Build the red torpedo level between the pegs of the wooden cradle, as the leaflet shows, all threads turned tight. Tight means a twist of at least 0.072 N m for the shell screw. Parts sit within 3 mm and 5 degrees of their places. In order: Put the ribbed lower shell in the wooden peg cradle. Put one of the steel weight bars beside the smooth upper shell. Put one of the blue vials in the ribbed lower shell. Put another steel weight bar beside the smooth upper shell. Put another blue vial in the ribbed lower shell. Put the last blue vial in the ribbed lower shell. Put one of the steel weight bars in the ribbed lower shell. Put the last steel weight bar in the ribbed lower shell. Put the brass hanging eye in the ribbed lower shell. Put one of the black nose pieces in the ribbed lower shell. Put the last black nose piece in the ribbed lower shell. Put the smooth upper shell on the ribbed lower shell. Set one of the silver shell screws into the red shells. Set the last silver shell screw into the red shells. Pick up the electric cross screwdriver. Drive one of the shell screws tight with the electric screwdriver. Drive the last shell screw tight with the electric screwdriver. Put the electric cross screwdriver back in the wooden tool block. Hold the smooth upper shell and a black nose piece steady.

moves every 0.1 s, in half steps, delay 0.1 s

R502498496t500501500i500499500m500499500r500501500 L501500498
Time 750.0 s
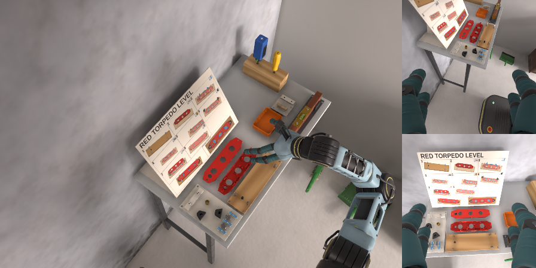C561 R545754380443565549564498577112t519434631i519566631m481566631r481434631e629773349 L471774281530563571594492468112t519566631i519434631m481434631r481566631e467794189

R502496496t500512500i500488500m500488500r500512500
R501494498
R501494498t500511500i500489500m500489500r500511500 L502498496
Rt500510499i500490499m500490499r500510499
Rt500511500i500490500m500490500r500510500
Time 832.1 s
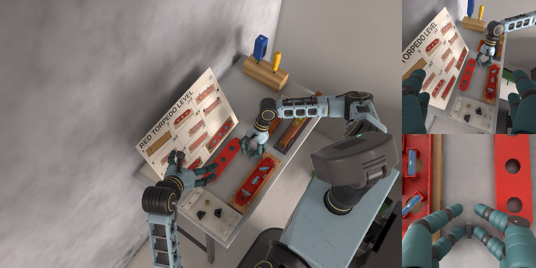C561 R544844415476592468420500560011t519485630i519513630m481513630r481487630e632776422 L492755361532563570593491465112t519566631i519434631m481434631r481566631e484774269

Rm500505502r500494502
Rr500496501
Rt500505500i500497501m500496501r500504501
R503498499499500502500m500496500r500505500
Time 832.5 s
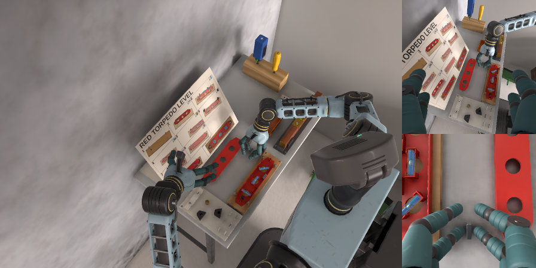C561 R544844415476592468420500560014t519484631i519515631m481515631r481485631e631776422 L492755361532563570593491465112t519566631i519434631m481434631r481566631e484774269

Rt500505500m500495500r500505500
Rt500505500i500495500m500494500r500506500
Rt500505500i500494500r500505500
Rt500505500m500500499r500501500
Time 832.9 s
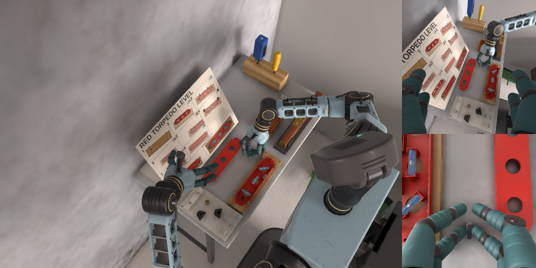C561 R544844415475591468420500561005t519490631i519511631m481511631r481490631e632776422 L492755361532563570593491465112t519566631i519434631m481434631r481566631e484774269

R501500498t500502500m500497499r500503499
Rt500503499i500495498m500492497r500508497
R501494498t500505497i500491495m500487495r500513495
R501484498t500507496i500488493m500484493r500515493
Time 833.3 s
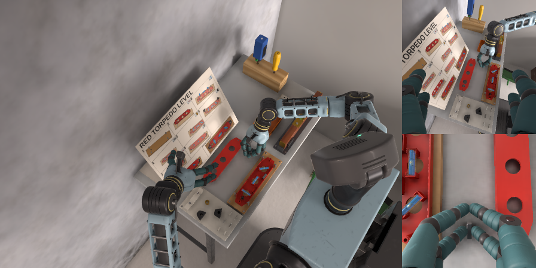C561 R544844415475591468420500560000t519494631i519507631m481510632r481491632e632776422 L492755361532563570593491465112t519566631i519434631m481434631r481566631e484774269

R500470489501500496500t500502499i500497498m500493497r500507497
R498454471502500490500t500501499
R497448441501500486500
R495450408501500481500t500501499
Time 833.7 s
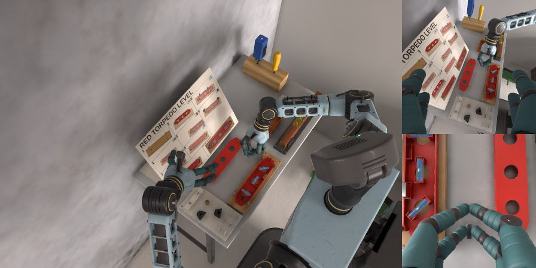C561 R544839412478592469420502561000t519494631i519507631m481510632r481491632e632775423 L492755361532563570593491465112t519566631i519434631m481434631r481566631e484774269

R494462382500500478500
R496476367500500478500
R496490361500502478500
R495502363500502478500
